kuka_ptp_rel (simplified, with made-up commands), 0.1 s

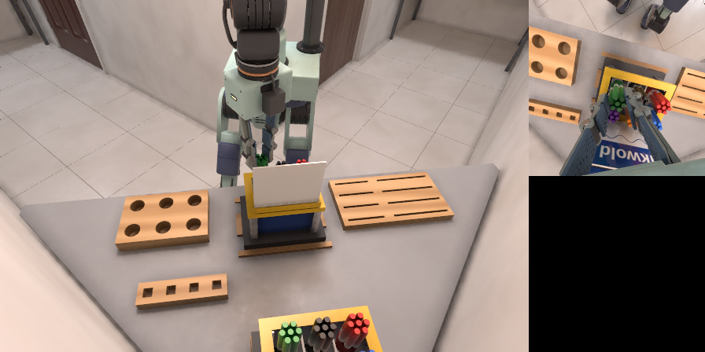R joints 11 15 21 114 -7 52 -31, 444 50 205, -1 0 -100, -70 71 0, 26. Torso joints 362. Base. Camera 887 119 625, -68 -9 -73, -13 99 0

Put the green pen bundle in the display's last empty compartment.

PTP_REL {A1 -0.18, A2 0.74, A3 -0.19, A4 0.52, A5 -0.40, A6 -1.21, A7 0.32}
GRIP(0.0)
